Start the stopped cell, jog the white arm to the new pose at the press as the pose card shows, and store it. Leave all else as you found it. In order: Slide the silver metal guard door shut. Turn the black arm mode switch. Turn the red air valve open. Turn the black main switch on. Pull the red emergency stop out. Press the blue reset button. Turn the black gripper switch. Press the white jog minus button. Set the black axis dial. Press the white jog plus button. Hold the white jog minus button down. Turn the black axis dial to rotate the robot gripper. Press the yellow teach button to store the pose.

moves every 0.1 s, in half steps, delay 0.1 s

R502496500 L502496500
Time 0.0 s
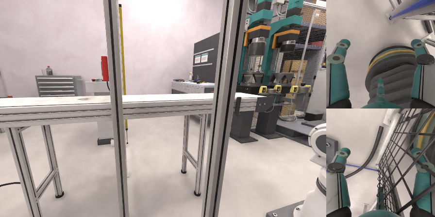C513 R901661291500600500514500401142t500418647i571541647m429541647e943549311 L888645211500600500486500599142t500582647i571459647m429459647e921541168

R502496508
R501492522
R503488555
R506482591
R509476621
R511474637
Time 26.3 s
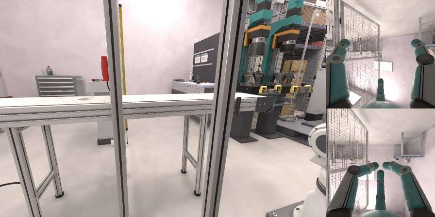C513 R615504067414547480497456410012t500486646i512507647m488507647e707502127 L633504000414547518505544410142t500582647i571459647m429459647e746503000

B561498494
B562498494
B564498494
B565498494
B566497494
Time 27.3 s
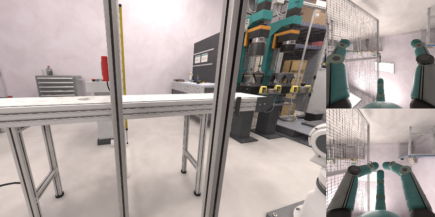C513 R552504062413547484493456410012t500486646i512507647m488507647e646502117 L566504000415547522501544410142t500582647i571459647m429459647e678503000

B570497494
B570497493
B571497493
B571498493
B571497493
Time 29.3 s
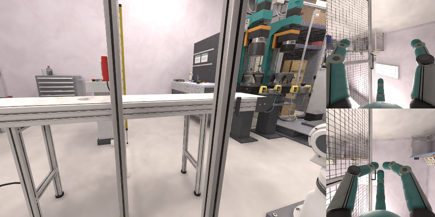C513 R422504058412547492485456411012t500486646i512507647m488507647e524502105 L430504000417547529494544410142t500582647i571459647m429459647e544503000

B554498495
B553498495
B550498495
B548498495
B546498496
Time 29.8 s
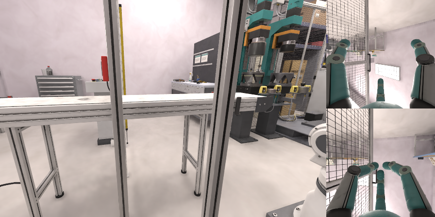C513 R393504060412547493483456412012t500486646i512507647m488507647e494502104 L400504000417547531492544411142t500582647i571459647m429459647e511503000

B544499496
B541499496
B539499496
B536498497
B534499497
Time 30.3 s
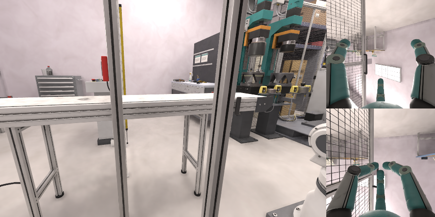C513 R373504060412547495482456412012t500486646i512507647m488507647e475502104 L378504000418547532490544411142t500582647i571459647m429459647e489503000

B531499497
B529499497
B525499498
B523499498
B520500498
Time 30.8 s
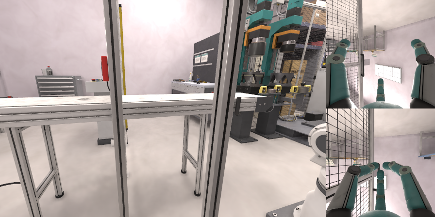C513 R358504061412547495481456412012t500486646i512507647m488507647e462502104 L363504000418547533490544411142t500582647i571459647m429459647e475503000

B518500498
B514500499
B511499499
B508499500
B506500500
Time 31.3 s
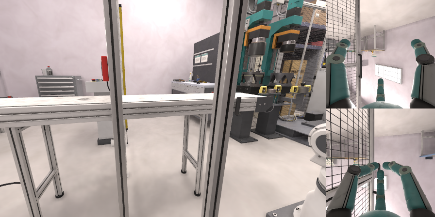C513 R351504062412547496481457412012t500486646i512507647m488507647e455502104 L355504000418547533489544411142t500582647i571459647m429459647e468503000

hold
hold
hold
hold
hold
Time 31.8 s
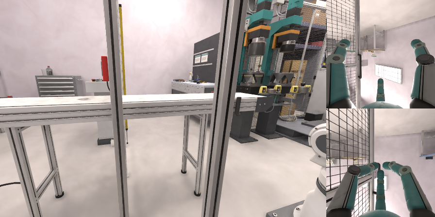C513 R350504061412547496481456412012t500486646i512507647m488507647e454502103 L354504000418547533489544411142t500582647i571459647m429459647e467503000

hold
R499490502500506500500 L502494500t500493500i494503500m506503500
R498478507500512502500 L502490500500498500500t500488500i489506500m510506500
R491456521501524504500 L504480499500494500500t500489500i490506500m510506500
R484436535501538504500 L503472497500492498500t500491500i491506500m509506500
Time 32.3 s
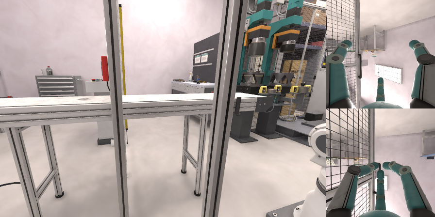C513 R349503062412547499478456413012t500486646i512507647m488507647e454502100 L354504000418547533490544411130t500573647i563463647m436463647e467503000

R471418559499548504500 L503464497500488498500t500494500i491506500m510506500
R460410580501556504500 L501460496500488498500t500495500i490506500m510505500
R450408599501558506500 L501458496500486498500t500495500i490505500m510505500
R446412608501556506500 L501458496500486498500t500493500i490505500m510505500
R454428596501546504500 L503458497500486498500t500492500i490505500m510506500
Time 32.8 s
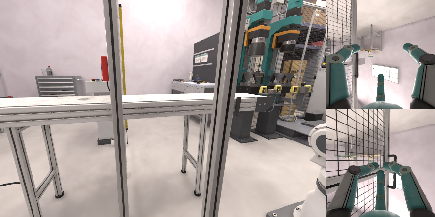C513 R343488075414544526454456423012t500486646i512507647m488507647e443502084 L354497000417548527497544410103t500563647i550471647m450471647e464503000

R464446581501534504500e436478483 L503456497500486498500t500492500i490506500m510506500
R478468571500524502500 L503454497500486498500t500492500i490506500m510506500
R486482578500518502500 L503456497500486498500t500492500i490506500m510506500e468500537
R492492601500516500500 L503456497500486498500t500491500i489506500m510506500e468498537
R494496627500518500500 L503456497500486498500t500491500i489506500m511506500e466498537
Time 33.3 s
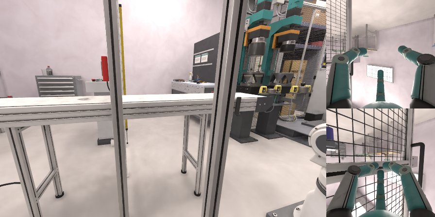C513 R337480092421542543440455434012t500486646i512507647m488507647e435499084 L354490000415550519506544410073t500551647i535479647m465479647e459504000

R497496663500524500500 L503456495500486498500t500489500i489506500m511506500e464496536
R501496706500530500500t500495503 L501456498500486498500t500488500i489507500m511507500
R512498742500536500500t500492505 L500456502498486499500t500487500i495503500m505503500
R525498762500538500500t500490506m494498502e506476624 L501456504498486499500t500487500i495503500m505503500
R543498765502542500500t500489506m493497502e514472624 L502454501498486499500t500487500
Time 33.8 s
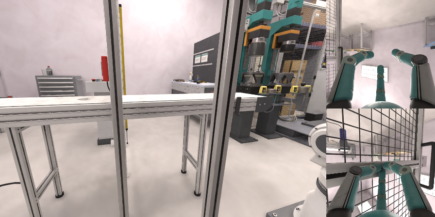C513 R337480123428543555430455444007t500492644i512507647m492509646e435497100 L354482000414551511514543411041t500534647i522487647m478487647e453503000

R556496760502542501500t500489505e522470622 L505456497500486498500t500496499i493504498m507504498
R572494748502544501500t500490504m495498501e527468611 L505456495500486498500t500489495i483510492m517510492
R581494736500542502500t500493502m500501500 L504456493500486498500t500496498i496502498m504502498
R591494720500542500500t500496501m502501500 L502456493500486498500t500489497i491505496m509505496e452482530
R601494708500542500500t500499500m503501499 L502456493500486498500t500503503i509495504m491495504e452482522
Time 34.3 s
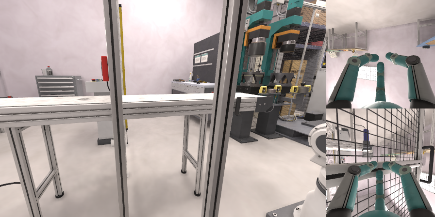C513 R348480171446542573418455465017t500481649i512507647m485506647e440491122 L355474000414552503522543412014t500520644i511494643m489494643e445500000

R610496695500542500500t500501499 L502460493501486498500t500502502e454482515
R618494685500542500500t500501499 L502462493501488498500e458482512
R625494673500542500500t500501499 L503468495500490498500t500501501e466484513
R632494661502542500500 L503476497
R638494649502542500500t500499501
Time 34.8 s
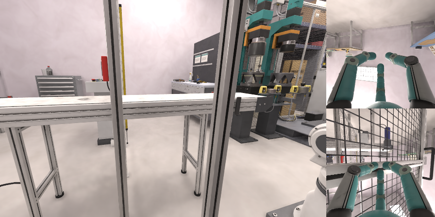C513 R369480208467543584412455488012t500486646i512507647m488507646e447486134 L355468000415553496530542414027t500522646i518489646m481489646e438497000

R642496640502542500500t500497502 L503492497500498500500
R645496627500542500500
R644496617500542500500
R643496603500540500500t500494503e531478536
R637496590502538500500t500494503e529478534
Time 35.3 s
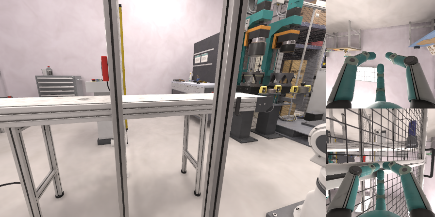C513 R396480233490543590412455512010t500488646i512507647m488507646e454482142 L355467000415553495531542415027t500522647i519489647m481489647e437497000

R632496577502536500500t500494503e528480530
R626496568500536500500t500494502e521480526
R619496557500534500500
R613496550500534500500t500498500
R607496542500532500500t500502499
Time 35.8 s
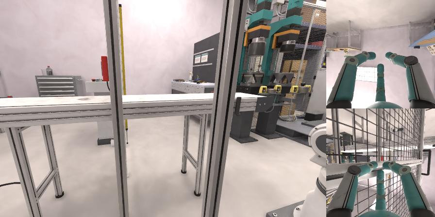C513 R420480248512543590417455532015t500482648i512507647m488507646e459478147 L355467000415553495531542415027t500522647i519489647m481489647e437497000

R602496537500530500500t500504499
R594496532500528500500t500504499
R590496529500526500500
R582496525500524500500t500501499
R577496520500524500500
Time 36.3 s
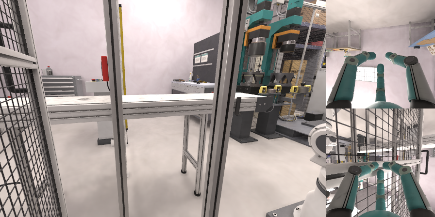C513 R439480255528543586424455547012t500486647i512507647m488507646e461476149 L355467000415553495531542415027t500522647i519489647m481489647e437497000

R572496517500522500500
R566494517502520500500
R561496514502518500500e510482516
R557496513500518500500e510482516
R552496510500516500500
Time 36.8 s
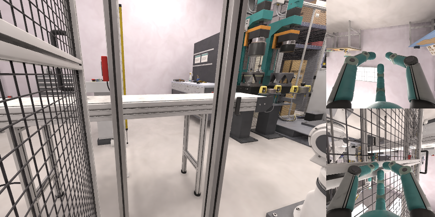C513 R452480258540542581431455557012t500486646i512507647m488507646e463473152 L355467000415553495531542415027t500522647i519489647m481489647e437497000

R546496509500514500500
hold
R519496502500506500500
hold
hold
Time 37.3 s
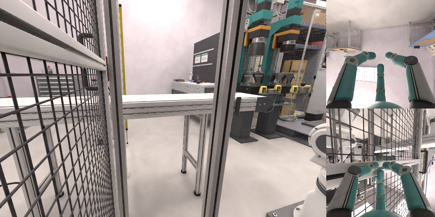C513 R459480260546542578435455562012t500486646i512507647m488507646e463472153 L355467000415553495531542415027t500522647i519489647m481489647e437497000

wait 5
R503494495
hold
hold
hold
R501498498
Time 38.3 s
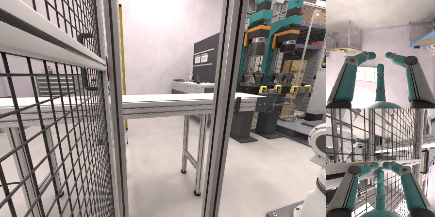C513 R459479260546542578436455562012t500486646i512507647m488507646e463472153 L355467000415553495531542415027t500522647i519489647m481489647e437497000

hold
R499498496t500496500i504502500m496502500
R485496487500494500500t500487500i511506500m489507500
R460494471500488500500t500483500i515509500m485509500
R416492443500476500500t500486500
R374488414498466499500
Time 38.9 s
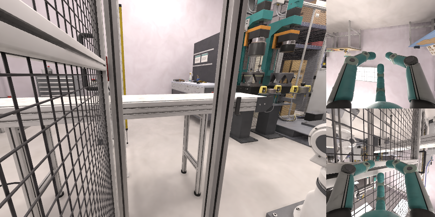C513 R456480258543542579434455560037t500473646i523513647m478513646e463473152 L355467000415553495531542415027t500522647i519489647m481489647e437497000

R340486385498456499500e463558435
R320484365498448499500e460558430
R318484353498444499500e462554429
R320484347498442499500e460548430
R328484345498442499500e459542434
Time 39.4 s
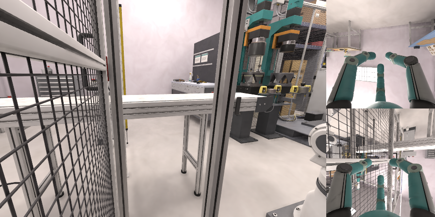C513 R421477234516544589417457536048t500468646i528516647m473516646e456485138 L355467000415553495531542415027t500522647i519489647m481489647e437497000

R335484341496442499500e459536436
R345484338496442499500
R353484337495442497500
R362484332497442497500
R371484330498442499500
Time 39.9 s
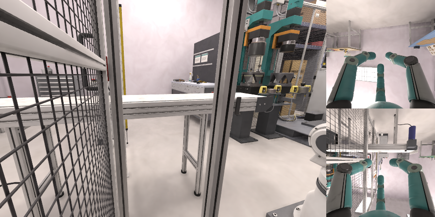C513 R390475204483546587409459504048t500468646i528516647m473516646e448492125 L355467000415553495531542415027t500522647i519489647m481489647e437497000

R381484327498440499500e470520444
R389484326496440499500e470516446
R399484323496442499500e470514446
R408484319498442499500
R418484316498442499500
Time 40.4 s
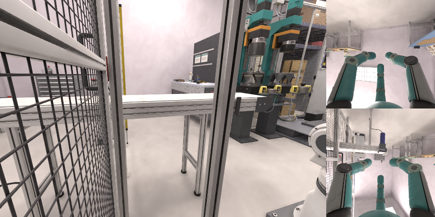C513 R368473171453548574413460471048t500468646i528516647m473516646e442495114 L355467000415553495531542415027t500522647i519489647m481489647e437497000

R425484313498442499500
R435484312496442499500
R442484308496442499500e470508435
R452484306495442497500
R459484302497440497500
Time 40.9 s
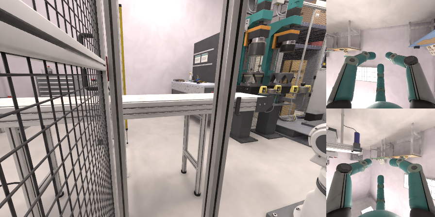C513 R354471135430550550429460442048t500468646i528516647m473516646e437497102 L355467000415553495531542415027t500522647i519489647m481489647e437497000

R469484300498440499500
R479484297498442499500
R488484295496442499500
R494484293496442499500
R502484298496444499500
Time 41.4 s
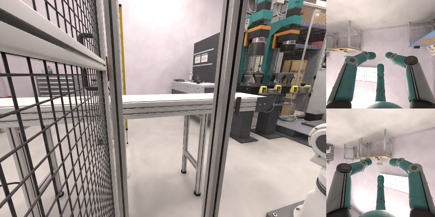C513 R349468096417552520455459421048t500468646i528516647m473516646e433498085 L355467000415553495531542415027t500522647i519489647m481489647e437497000

R509486310498448499500e491494424
R512488347498458499500e493494438
R511490388498470499500e496494458
R509492436498482499500e498496474
R506496468
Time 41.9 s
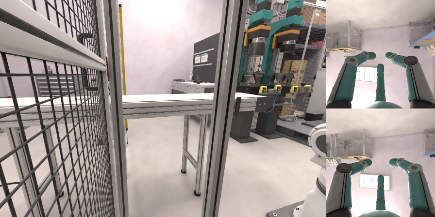C513 R350467067415553497477458412048t500468646i528516647m473516646e432497074 L355467000415553495531542415027t500522647i519489647m481489647e437497000

hold
R503498497
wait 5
R501498504
hold
hold
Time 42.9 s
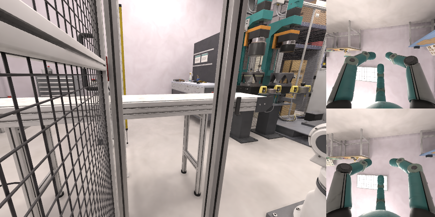C513 R350467066415553495478458412048t500468646i528516647m473516646e432497073 L355467000415553495531542415027t500522647i519489647m481489647e437497000

hold
hold
hold
B501500500
B503499499
B506499498
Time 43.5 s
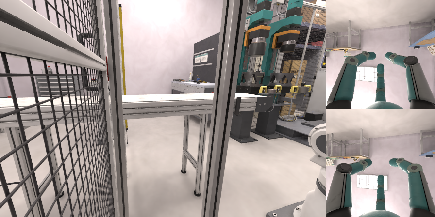C513 R350467066415553496478458412048t500468646i528516647m473516646e432497073 L355467000415553495531542415027t500522647i519489647m481489647e437497000

R500498500 B509498496
R500498500 B512497495
B514497495
B516496494
B519496493
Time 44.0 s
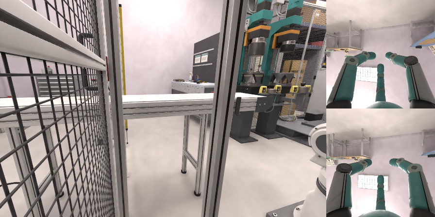C513 R344467069415553497477458412048t500468646i528516647m473516646e426497075 L347467000415553497530542414027t500522647i519489647m481489647e430497000

B521495492
B524495491
B526494490
B529493489
B531493488
